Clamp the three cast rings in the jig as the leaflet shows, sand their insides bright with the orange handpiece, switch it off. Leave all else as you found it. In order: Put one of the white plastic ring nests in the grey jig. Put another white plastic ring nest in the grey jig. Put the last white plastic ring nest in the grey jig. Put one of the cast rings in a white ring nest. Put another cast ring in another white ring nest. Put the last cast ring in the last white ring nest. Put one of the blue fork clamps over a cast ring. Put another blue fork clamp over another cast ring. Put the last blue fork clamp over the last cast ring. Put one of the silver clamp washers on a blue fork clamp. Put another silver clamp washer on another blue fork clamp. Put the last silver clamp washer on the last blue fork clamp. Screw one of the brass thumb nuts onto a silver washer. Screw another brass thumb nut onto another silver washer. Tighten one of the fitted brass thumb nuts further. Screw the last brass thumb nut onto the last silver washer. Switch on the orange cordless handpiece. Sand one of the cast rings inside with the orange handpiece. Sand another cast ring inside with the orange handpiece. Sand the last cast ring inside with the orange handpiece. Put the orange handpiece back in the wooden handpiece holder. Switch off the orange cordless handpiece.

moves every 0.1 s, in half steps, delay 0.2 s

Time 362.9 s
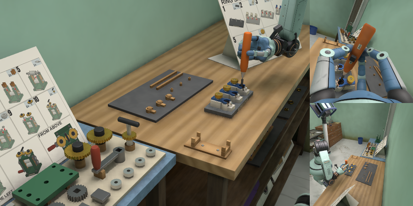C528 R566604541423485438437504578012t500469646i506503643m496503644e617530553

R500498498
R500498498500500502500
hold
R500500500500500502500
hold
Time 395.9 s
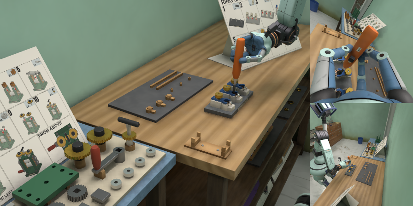C528 R557603526422511439438489578012t500469646i505503643m495503645e615514536

hold
R500500500498500504500
R500500500496500504500
R500502502496500504500
R500500502496500504500
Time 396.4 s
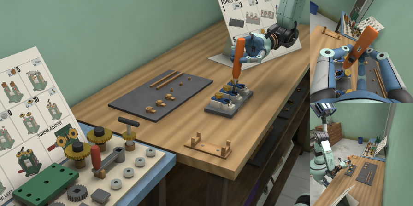C528 R558603526422508438438488577012t500469646i504503643m495503645e614516538

R500500500498500504500
R500502500498500504500
R500500500496500504500
R500500502496500504500
R500500500496498504500
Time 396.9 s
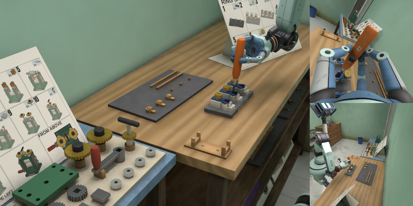C528 R558603526421502438438489578012t500469646i505503643m495503645e613519540

hold
R500500500498500502500
R500500502496500504500
R500500502496500504500
R500500500496500502500
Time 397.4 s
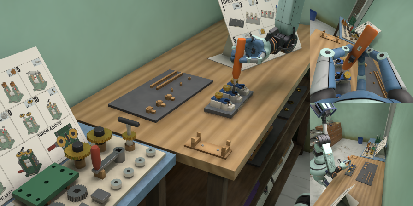C528 R558603526422498438438490578012t500469646i505503643m496503645e612521542

R500500500496500502500
hold
R498500500498500502500
R500500500496500502500
R500502500496500502500
